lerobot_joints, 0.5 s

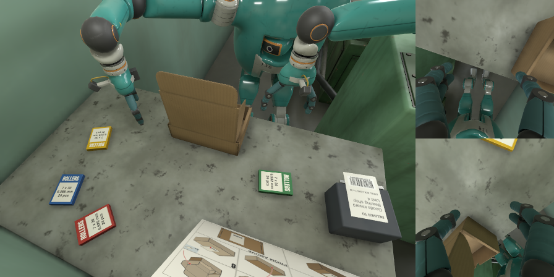R joints 100 96 -60 85 -80 99 -17, 512 -474 921, -1 0 -100, -84 -54 1, 89, tips 0 -54 145, 12 53 147, -12 53 147. L joints 136 44 -85 100 -73 84 -1, 462 -14 917, 5 -1 -100, 7 -100 1, 113, tips 0 66 146, 12 -65 147, -12 -65 147. Torso joints 349. Base. Camera 925 -169 1378, -57 -12 -81, -13 99 -5
{"right_j1.pos": 100.4, "right_j2.pos": 96.4, "right_j3.pos": -60.2, "right_j4.pos": 85.3, "right_j5.pos": -79.6, "right_j6.pos": 98.8, "right_j7.pos": -16.8, "right_grip.pos": 71, "right_thumb_x.pos": 0.0, "right_thumb_y.pos": -54.0, "right_thumb_z.pos": 145.5, "right_index_x.pos": 11.5, "right_index_y.pos": 52.5, "right_index_z.pos": 146.8, "right_middle_x.pos": -11.5, "right_middle_y.pos": 52.6, "right_middle_z.pos": 146.7, "left_j1.pos": 136.4, "left_j2.pos": 43.9, "left_j3.pos": -84.8, "left_j4.pos": 100.4, "left_j5.pos": -73.0, "left_j6.pos": 84.3, "left_j7.pos": -1.4, "left_grip.pos": 90, "left_thumb_x.pos": 0.0, "left_thumb_y.pos": 65.7, "left_thumb_z.pos": 145.5, "left_index_x.pos": 11.5, "left_index_y.pos": -64.6, "left_index_z.pos": 147.0, "left_middle_x.pos": -11.5, "left_middle_y.pos": -64.8, "left_middle_z.pos": 147.1, "t1.pos": 349.1, "forward.pos": 0.0, "left.pos": 0.0, "turn_left.pos": 0.0}

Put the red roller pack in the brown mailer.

{"right_j1.pos": 105.0, "right_j2.pos": 87.7, "right_j3.pos": -63.2, "right_j4.pos": 70.8, "right_j5.pos": -84.0, "right_j6.pos": 100.1, "right_j7.pos": -23.2, "right_grip.pos": 71, "right_thumb_x.pos": 0.0, "right_thumb_y.pos": -53.7, "right_thumb_z.pos": 145.4, "right_index_x.pos": 11.5, "right_index_y.pos": 52.9, "right_index_z.pos": 146.8, "right_middle_x.pos": -11.5, "right_middle_y.pos": 52.6, "right_middle_z.pos": 146.6, "left_j1.pos": 135.8, "left_j2.pos": 42.5, "left_j3.pos": -86.1, "left_j4.pos": 92.3, "left_j5.pos": -71.7, "left_j6.pos": 85.5, "left_j7.pos": 2.7, "left_grip.pos": 78, "left_thumb_x.pos": 0.0, "left_thumb_y.pos": 55.9, "left_thumb_z.pos": 145.6, "left_index_x.pos": 11.5, "left_index_y.pos": -56.9, "left_index_z.pos": 147.0, "left_middle_x.pos": -11.5, "left_middle_y.pos": -57.2, "left_middle_z.pos": 147.1, "t1.pos": 350.2, "forward.pos": -0.1, "left.pos": -0.1, "turn_left.pos": 0.0}
